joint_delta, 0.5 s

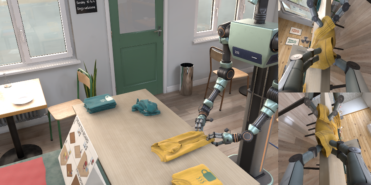R joints -9 -3 52 118 -45 -130, 412 -63 -6, 73 63 -26, 34 -1 94, 18, tips 0 -16 144, 12 20 146, -12 20 146. L joints -8 -4 52 115 -45 -129, 418 48 -3, 72 -65 -26, -34 0 -94, 17, tips 0 16 144, 12 -16 146, -12 -20 147. Torso joints 858. Base. Camera 1449 1080 1035, -41 -80 -43, -88 47 -4

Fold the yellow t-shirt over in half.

R492500515493503509502t500497502i500499500m500498500 L492500510496502504503t500503501i500498501m500502499
